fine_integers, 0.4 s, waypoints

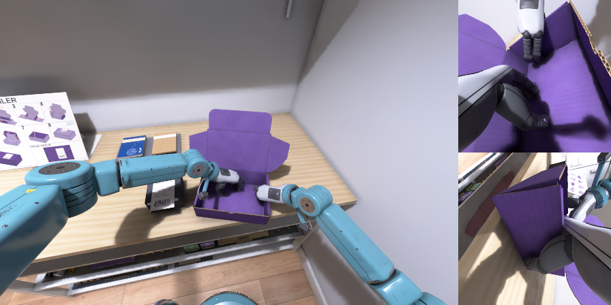R 480 -137 822, 60 -8 -80, 16 99 2, 8, tips 15 35 124, 21 60 124, 4 56 125. L 488 1 817, 1 0 -100, -35 94 0, 50, tips 15 -15 124, 21 -79 125, 4 -80 125. Base. Head 0 46. Camera 135 0 1397, 70 0 -72, 0 -100 0
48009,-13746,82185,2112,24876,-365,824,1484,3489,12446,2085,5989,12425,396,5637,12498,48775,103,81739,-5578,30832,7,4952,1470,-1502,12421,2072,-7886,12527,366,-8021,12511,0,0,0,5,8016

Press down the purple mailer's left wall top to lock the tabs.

48119,-13830,81272,2032,24746,-435,0,1619,4193,12267,2089,6036,12410,407,5564,12459,48775,1103,88739,-3235,31190,963,7107,1670,-402,12421,2085,-8988,12533,370,-8966,12521,14,67,4,46,8054
